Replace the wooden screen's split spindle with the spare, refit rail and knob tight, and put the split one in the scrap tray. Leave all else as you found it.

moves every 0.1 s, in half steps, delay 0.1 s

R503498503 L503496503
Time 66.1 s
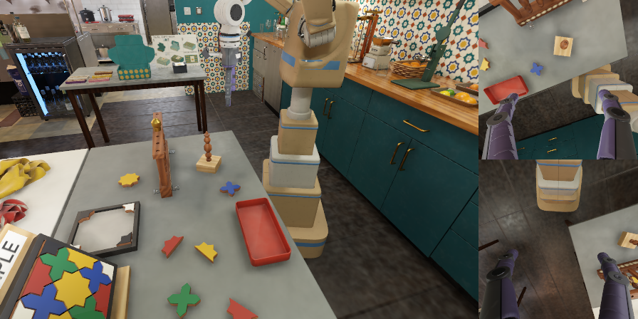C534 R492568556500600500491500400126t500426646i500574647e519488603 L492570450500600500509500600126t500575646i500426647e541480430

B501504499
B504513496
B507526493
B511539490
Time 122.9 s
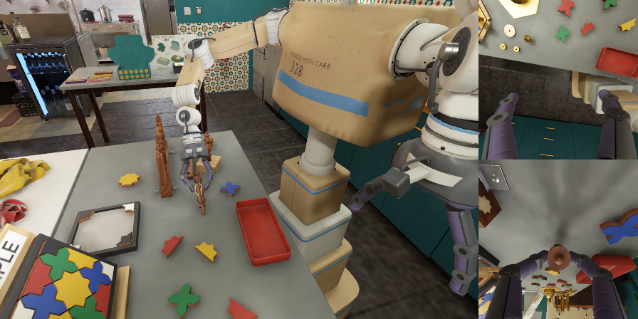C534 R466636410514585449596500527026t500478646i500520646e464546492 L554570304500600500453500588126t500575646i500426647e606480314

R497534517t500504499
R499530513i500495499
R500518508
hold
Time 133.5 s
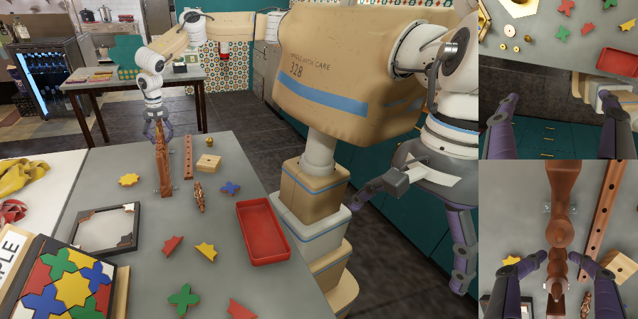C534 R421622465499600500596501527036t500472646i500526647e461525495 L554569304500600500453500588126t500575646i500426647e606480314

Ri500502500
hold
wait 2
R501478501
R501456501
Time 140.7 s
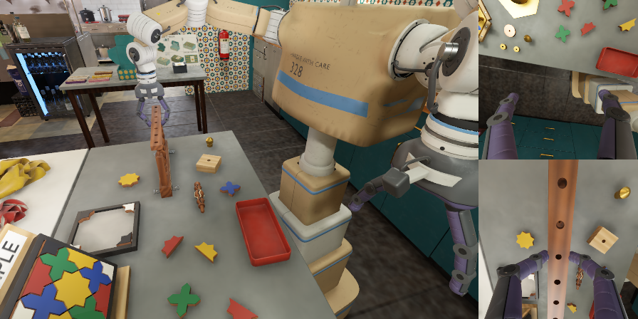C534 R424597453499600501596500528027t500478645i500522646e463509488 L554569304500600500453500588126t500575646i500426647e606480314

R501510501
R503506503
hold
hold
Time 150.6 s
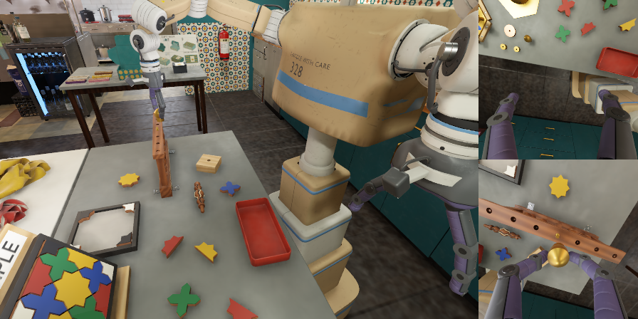C534 R427589455500600500442500582027t500478645i500522646e464503492 L554569304500600500453500588126t500575646i500426647e606480314

R499518501
hold
hold
hold
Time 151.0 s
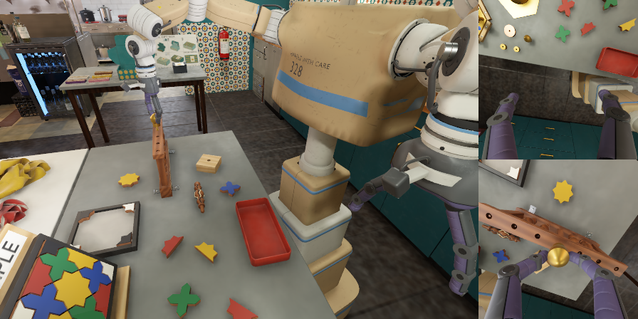C534 R425592453500600500439500579027t500478645i500522646e463505489 L554569305500600500453500588126t500575646i500426647e606480314

hold
hold
R504498504
hold
hold
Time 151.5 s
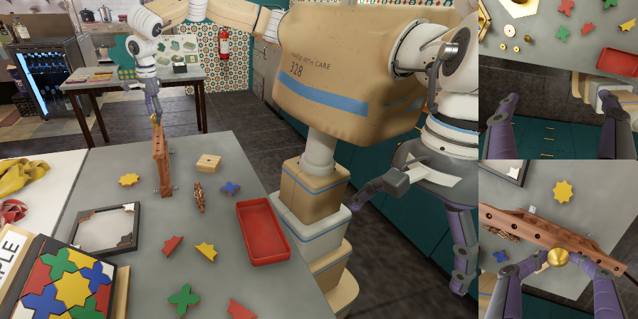C534 R425592453500600500439500579027t500478645i500522646e463505489 L554570304500600500453500588126t500575646i500426647e606480314

hold
R500500503
R499504504501500499500
R500508506
R501512504
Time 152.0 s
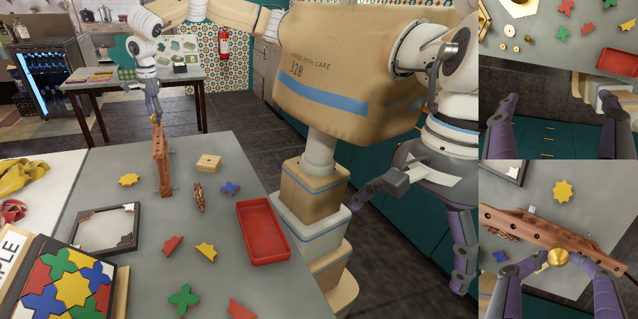C534 R425593453500600500439500579027t500478645i500522646e463506489 L554569304500600500453500588126t500575646i500426647e606480314

R501514504
R501512504
R503506503
hold
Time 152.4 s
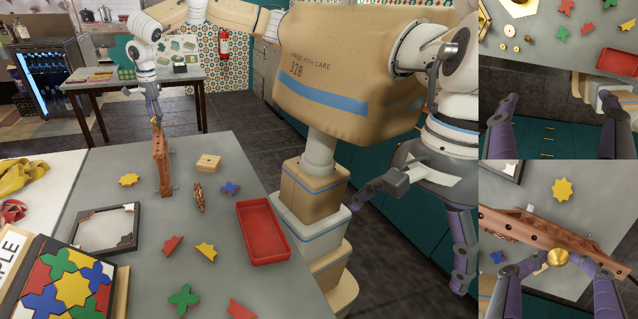C534 R424596453500600500439500579027t500478645i500522646e463508488 L554570304500600500453500588126t500575646i500426647e606480314

R503500503
hold
R503500503500502500500t500527488i500462480
R503500503500512500500t500536479i500450466
R503500503500526500500t500538478i500449464
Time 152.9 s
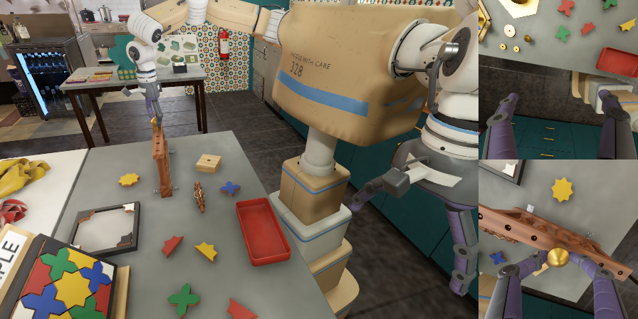C534 R424596453500600500440500580027t500478645i500522646e463508489 L554570304500600500453500588126t500575646i500426647e606480314

R501500504500544500500i500448463
R501498504500562500500
R501498504500586500500
R501500504500604500500
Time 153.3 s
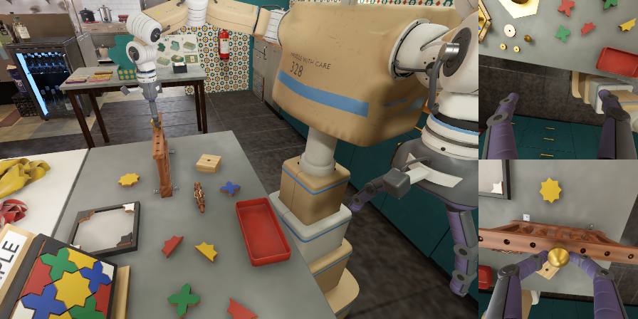C534 R424596453500600500472500596026t500479645i500522645e462509489 L554570304500600500453500588126t500575646i500426647e606480314

R501500504501612501500e499512493
R501500504501614501500e500504492
R501500504500614500500e501498493
R501500504500616500500
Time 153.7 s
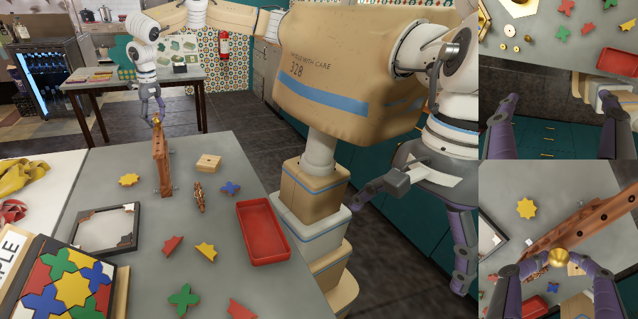C534 R424596453500600500548500588026t500479645i500522645e462511489 L554570304500600500453500588126t500575646i500426647e606480314

R501500504500614500500e500504492
R501500504500614500500
R501500504500616500500e501498496
R501500504500614500500
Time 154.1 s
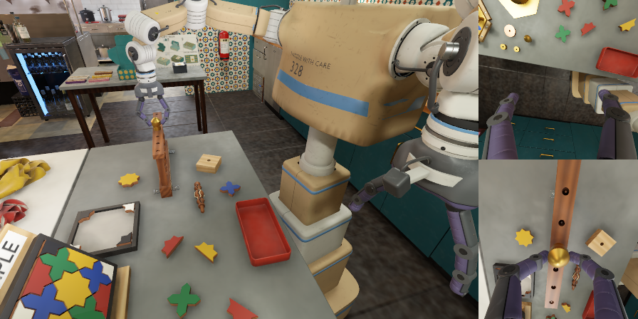C534 R424596453500600500597500525026t500479645i500522645e462511489 L554570304500600500453500588126t500575646i500426647e606480314

R503500506500612500500e501498493
R503500506500614500500
R503498506500614500500e500502494
R503500506500616500500e500502494
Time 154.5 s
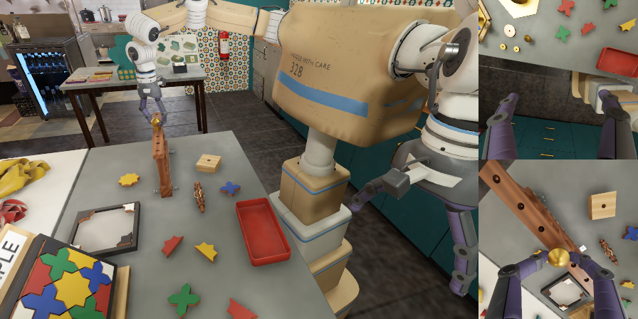C534 R424596453500600500585500448026t500479644i500522645e462511489 L554570304500600500453500588126t500575646i500426647e606480314

R503500506500616500500e500502492
R504498504500614500500e500502492
R504500504500614500500e500502494
R503500503500614500500e501498496
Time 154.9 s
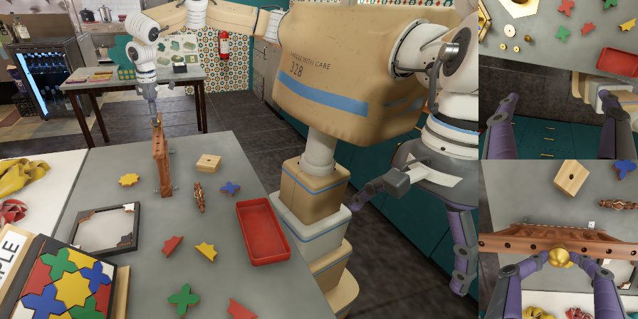C534 R424596453500600500520500402026t500479645i500522645e462511489 L554570304500600500453500588126t500575646i500426647e606480314

R503500503500614500500
R503500503500614500500e500504492
R503500503500616500500
R503500503500614500500e500502494
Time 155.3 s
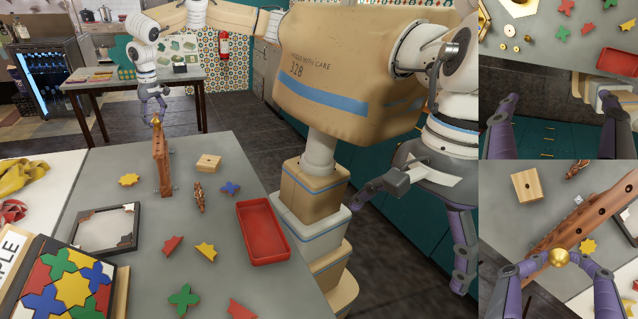C534 R424596454500600500442500419026t500479644i500522645e462511489 L554569304500600500453500588126t500575646i500426647e606480314

R503500503500612500500e501498493
R503500503500606500500
R503500503500568500500
R503500503500528500500
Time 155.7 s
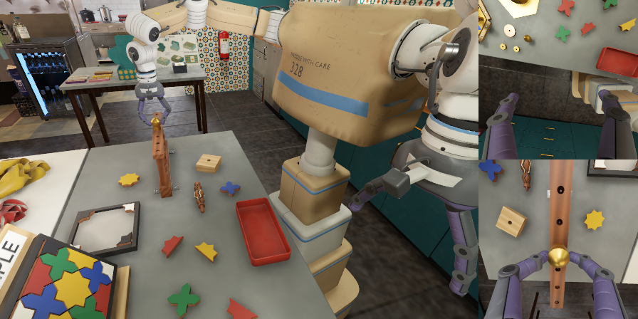C534 R424596453500600500402500480026t500479645i500522645e462511489 L554570304500600500453500588126t500575646i500426647e606480314

hold
hold
R501498504t500529486i500457476
R500496503500496500500t500511497i500483495
Rt500499500i500501500
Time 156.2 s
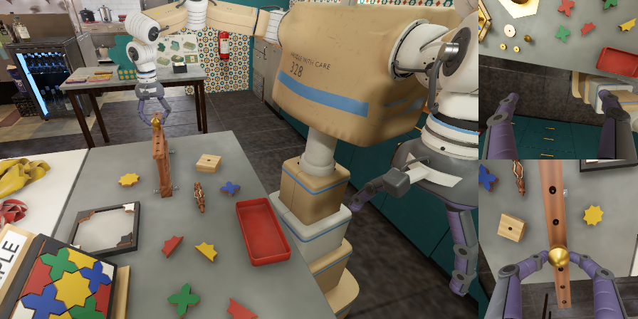C534 R424596453500600500401500486026t500479645i500522646e462512489 L554570304500600500453500588126t500575646i500426647e606480314

R503496503500492500500t500497500i500503500
R503498503500474500500t500496500i500505500
R503498503500450500500t500494500i500506500
R501498501500420500500t500494501
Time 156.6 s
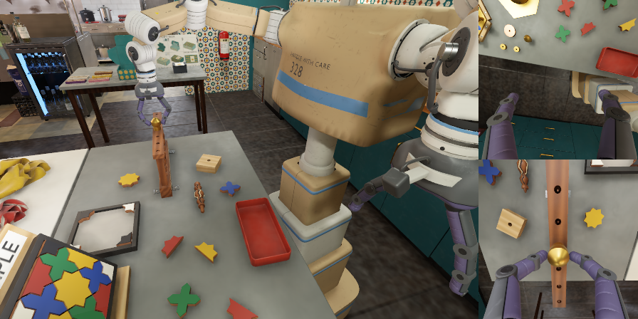C534 R424596454500600501404500474034t500474645i500526646e462512489 L554570304500600500453500588126t500575646i500426647e606480314

R501496501499396499500t500496501
R503496503500388500500
R503498503500386500500
R503498503500384500500
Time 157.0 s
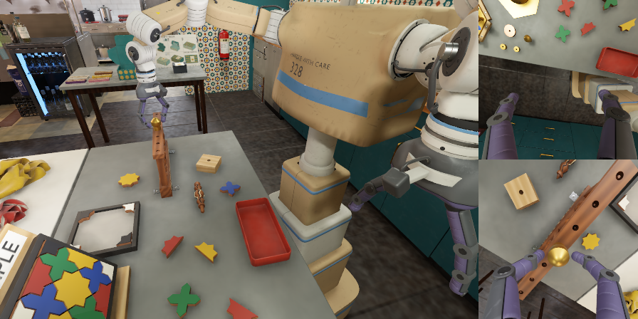C534 R424596454500600501445501416043t500469646i500529646e463509488 L554570304500600500453500588126t500575646i500426647e606480314

R503498503499382499500e501496493
R503498503499382499500i500500501
R503498503500384500500e500502494
R503496503500384500500e500504497
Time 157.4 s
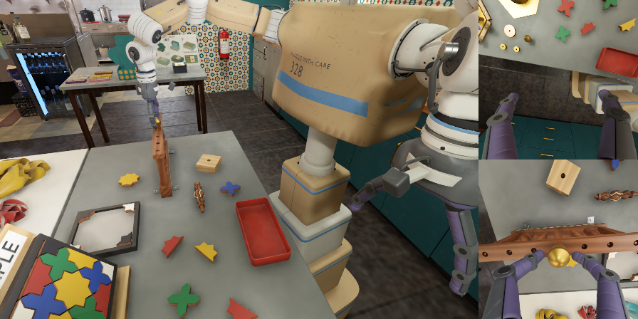C534 R424596454500600500526500403044t500469646i500530646e463507488 L554569304500600500453500588126t500575646i500426647e606480314

R503498503500384500500e499508496
R503498503500384500500
R503498503500384500500e501498493
R501496501500384500500e500504494
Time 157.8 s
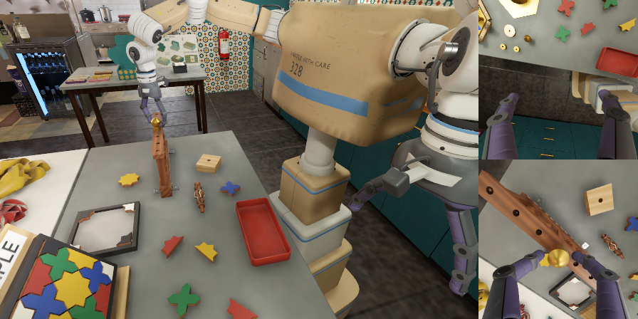C534 R424596454500600500589500454044t500469646i500530647e463507488 L554569304500600500453500588126t500575646i500426647e606480314

R501498501500384500500
R503498503500384500500e500504494
R503498503500384500500
R501498504500382500500e499508496
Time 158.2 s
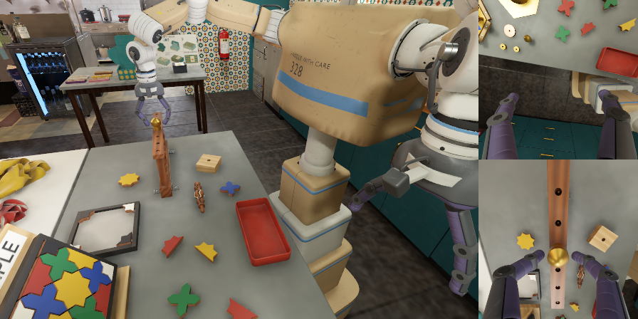C534 R424596453500600500594500534043t500469646i500530647e463507488 L554570304500600500453500588126t500575646i500426647e606480314

R501496501500384500500e499508496
R503498503500382500500
R503498503500382500500e500502494
R503498503500384500500
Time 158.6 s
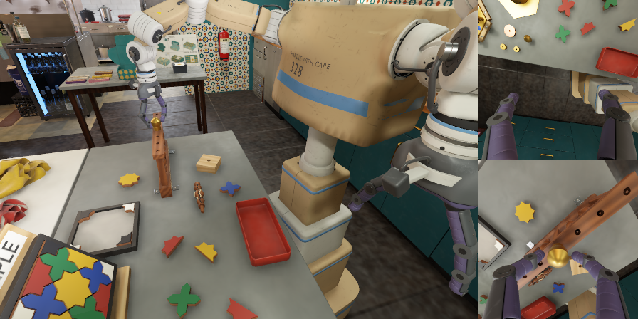C534 R424596453500600501538499592043t500469646i500530647e463507488 L554569304500600500453500588126t500575646i500426647e606480314

R503498503499382499500e499508496
R501498501499382499500
R501500504500392500500
R501496504500430500500
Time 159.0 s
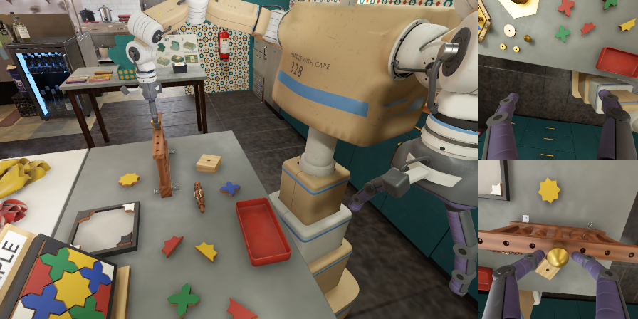C534 R424596453500600500467500594043t500469646i500530647e463507488 L554570304500600500453500588126t500575646i500426647e606480314

R503496503500472500500
hold
hold
R503498500499502501500t500505500i500494500
